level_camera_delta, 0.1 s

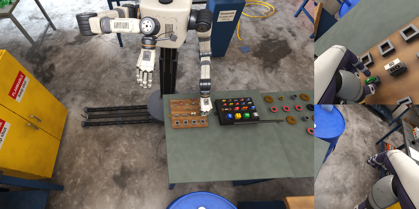R -53 639 525, 0 100 0, -21 0 -98, 96, tips 15 -12 123, 21 106 124, 4 106 125, -13 107 122, -28 104 102. L 274 1100 563, 1 100 -5, -10 5 99, 7, tips 15 -31 125, 16 -63 126, 7 -43 74, -10 -40 66, -21 -39 59. Base. Camera 2019, -3 86 50, 100 4 0

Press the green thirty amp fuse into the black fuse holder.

R500500500 L500500500500500500494t500493500i501506500m500500500l500500500 B500500500
